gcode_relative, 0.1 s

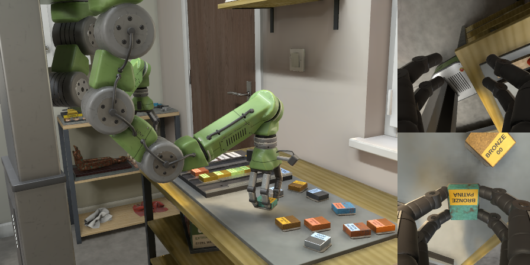R 432 -233 60, 0 0 -100, -88 -47 0, 34, tips 19 -25 146, 18 25 146, -18 25 146, -18 -25 146. L 358 444 133, 0 0 -100, 84 -54 0, 58, tips 18 38 147, 18 -37 147, -18 -37 147, -18 36 147. Base. Camera -228 -1062 498, 47 85 -23, 87 -49 -4

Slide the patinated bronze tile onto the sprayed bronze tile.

T1 G91 G1 X-1.4 Y11.4 Z3.6 A0.0 B-0.1 C-3.4 S19.5
T2 G91 G1 X0.0 Y0.0 Z0.0 A0.0 B0.0 C0.0 S58.5
